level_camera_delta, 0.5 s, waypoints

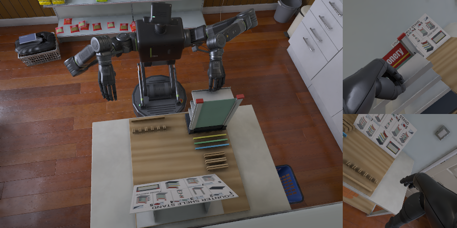R -246 905 633, 0 100 0, 15 0 -99, 96, tips 15 -12 123, 21 106 124, 4 106 125, -13 107 122, -28 104 102. L 236 890 640, 2 93 -36, 1 36 93, 0, tips 15 -41 124, 20 -54 126, 4 -53 125, -12 -52 121, -28 -51 109. Base. Camera 1981, 4 88 48, 100 -4 0

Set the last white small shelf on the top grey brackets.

R500500500 L501500486509500501500t500482492i500515494m500504499r500501500l500500500 B500500500
